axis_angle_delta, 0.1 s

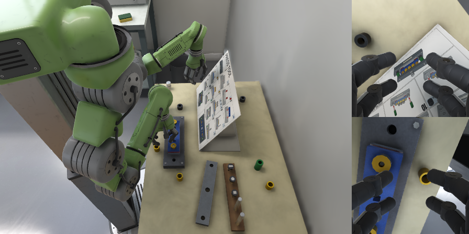R 202 -46 112, -5 1 -100, -100 6 5, 38, tips 18 -27 146, 18 27 146, -18 27 146, -18 -27 147. L 459 224 149, 0 0 -100, 92 40 0, 33, tips 19 25 147, 18 -24 146, -18 -24 147, -18 24 146. Base. Camera 113 -603 927, 17 62 -77, 94 -32 -5

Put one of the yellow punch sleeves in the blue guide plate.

right position: -1.2 0.6 0.1; rotation: 0.07 0.06 1.00 21.2; gripper: 3.8; thumb: 0.0 0.0 0.0; index: 0.0 0.0 0.0; middle: 0.0 0.0 0.0; ring: 0.0 0.0 0.0
left position: 0.0 0.0 0.0; gripper: 3.3; index: 0.0 0.0 0.0; middle: 0.0 0.0 -0.1; ring: 0.0 0.0 0.0
base: 0.0 0.0 0.0
